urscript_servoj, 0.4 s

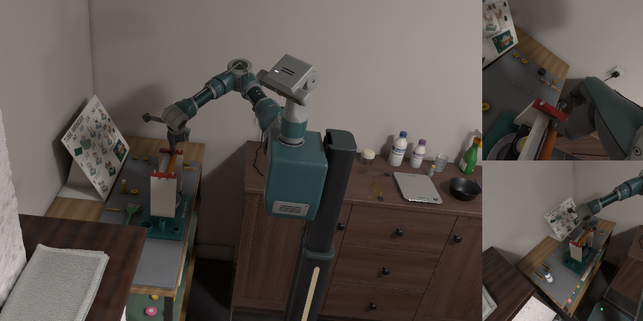R joints 118 61 -127 119 72 -105 144, 445 -341 249, 2 -4 -100, -2 -100 4, 12, tips 15 28 124, 15 65 126, 7 45 63, -10 43 56, -22 42 51. Torso joints 715. Base. Camera 209 1233 1194, -1 -85 -52, -99 -5 10
servoj([2.0654, 1.0689, -2.2185, 2.0751, 1.2587, -1.8347, 2.5173])
rq_move(222)
set_thumb([0.015, 0.028, 0.124])
set_index([0.015, 0.065, 0.126])
set_middle([0.007, 0.045, 0.063])
set_ring([-0.010, 0.043, 0.056])
set_little([-0.022, 0.042, 0.051])
set_torso([0.715])
set_base([0.000, 0.000, 0.0000])

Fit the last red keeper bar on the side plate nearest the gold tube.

servoj([2.1112, 1.0767, -2.1839, 2.0786, 1.2966, -1.8868, 2.4836])
rq_move(223)
set_middle([0.007, 0.044, 0.067])
set_ring([-0.010, 0.042, 0.060])
set_little([-0.021, 0.040, 0.054])
set_base([0.000, 0.000, 0.0006])
